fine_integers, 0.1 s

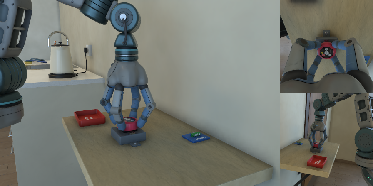R 465 -167 52, 0 0 -100, 52 -86 0, 52, tips 0 -35 157, 36 0 157, 0 36 157, -35 0 157. Base. Camera 127 -651 250, 60 77 -21, 79 -62 0
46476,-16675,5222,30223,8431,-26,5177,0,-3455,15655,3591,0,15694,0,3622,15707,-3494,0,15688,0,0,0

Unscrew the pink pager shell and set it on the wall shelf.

46558,-16601,5315,27461,15172,-20,3700,0,-1539,14904,590,0,14338,0,529,14328,-587,0,14407,5,0,4
